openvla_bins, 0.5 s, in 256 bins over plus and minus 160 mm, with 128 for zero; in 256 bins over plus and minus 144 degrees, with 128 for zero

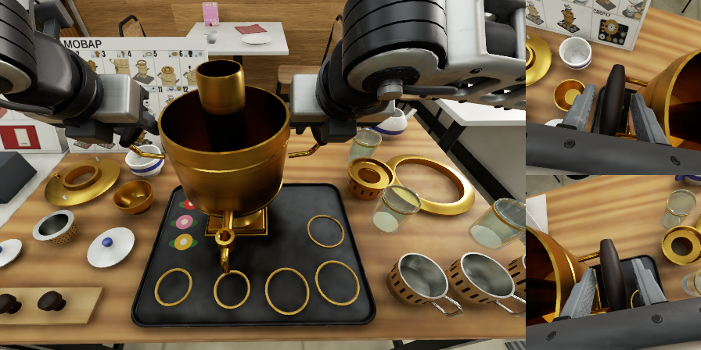R 88 -78 368, 0 9 100, 100 0 0, 46. L -202 -76 365, -1 9 100, 100 -1 1, 46. Base. Head 0 46. Camera 442, 0 -69 -72

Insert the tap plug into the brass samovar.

139 117 101 126 124 123 106 118 122 93 124 129 129 106 128 128 128 128 128
